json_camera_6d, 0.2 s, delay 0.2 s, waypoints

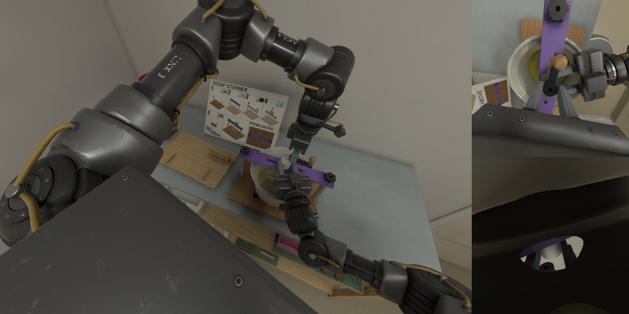R 183 24 634, -2 -74 67, -100 2 -1, 37. L 200 -5 586, 0 63 78, -49 68 -55, 29. Base. Head 37 51. Camera 719, 0 -63 -78
{"right": {"position": [0.183, 0.024, 0.634], "rotation": [0.003, 0.669, 0.743, -1.000, 0.017, -0.012], "gripper": 0.037}, "left": {"position": [0.200, -0.005, 0.586], "rotation": [0.870, 0.385, -0.307, -0.492, 0.675, -0.549], "gripper": 0.029}, "base": [0.000, 0.000, 0.000], "head": [0.641, 0.887]}

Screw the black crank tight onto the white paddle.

{"right": {"position": [0.182, 0.024, 0.634], "rotation": [0.004, 0.680, 0.734, -1.000, 0.019, -0.012], "gripper": 0.027}, "left": {"position": [0.189, -0.007, 0.595], "rotation": [0.870, 0.385, -0.308, -0.493, 0.675, -0.549], "gripper": 0.000}, "base": [0.000, 0.000, 0.000], "head": [0.634, 0.881]}
